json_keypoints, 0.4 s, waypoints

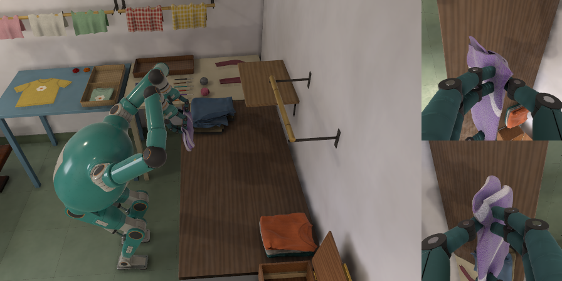R 449 -42 1102, 47 -2 -88, -88 -3 -47, 6, tips 0 -18 144, 12 6 147, -12 4 146. L 456 89 1104, 45 -2 -89, 89 2 45, 3, tips 0 18 146, 12 -2 147, -12 -2 146. Base. Camera 565 -1330 2170, 1 74 -67, 100 -6 -5
{"right": {"points": [392.8, -40.1, 1207.7, 460.4, -41.8, 1107.8, 437.7, -42.6, 1095.7], "thumb": [0.0, -17.5, 144.4], "index": [11.5, 6.2, 147.1], "middle": [-11.5, 4.2, 145.6]}, "left": {"points": [402.1, 91.3, 1211.0, 466.5, 89.0, 1109.1, 445.9, 88.6, 1098.7], "thumb": [0.0, 18.1, 145.6], "index": [11.5, -2.3, 146.6], "middle": [-11.5, -2.0, 146.1]}, "base": [0.0, 0.0, 0.000]}

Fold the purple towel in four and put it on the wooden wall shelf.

{"right": {"points": [377.3, -44.0, 1177.3, 437.3, -45.6, 1072.9, 419.1, -46.1, 1064.4], "thumb": [0.0, -1.9, 138.0], "index": [11.5, -7.3, 140.6], "middle": [-11.5, -6.0, 140.6]}, "left": {"points": [387.7, 87.6, 1180.4, 445.4, 85.8, 1074.7, 427.1, 85.4, 1066.6], "thumb": [0.0, -1.0, 137.5], "index": [11.5, 11.3, 139.3], "middle": [-11.5, 9.6, 140.2]}, "base": [0.1, 0.2, 0.000]}
